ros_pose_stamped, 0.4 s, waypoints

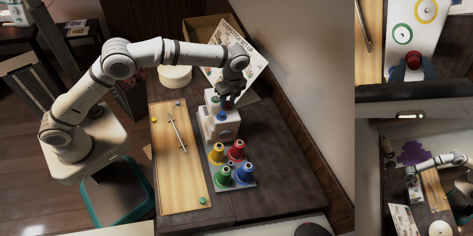R 343 606 1084, 0 0 -100, 16 99 0, 33. Base. Camera 721 135 1762, -52 31 -80, 57 82 -5
pose: {position: {x: 0.3431, y: 0.6064, z: 1.0844}, orientation: {x: -0.080, y: -0.997, z: 0.001, w: 0.001}}
gripper: {position: 0.0335}
base: {forward: 0.0000, left: 0.0000, turn_left: 0.000}

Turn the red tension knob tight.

pose: {position: {x: 0.3430, y: 0.6064, z: 1.0838}, orientation: {x: 0.357, y: -0.934, z: 0.002, w: 0.000}}
base: {forward: 0.0001, left: 0.0000, turn_left: 0.000}
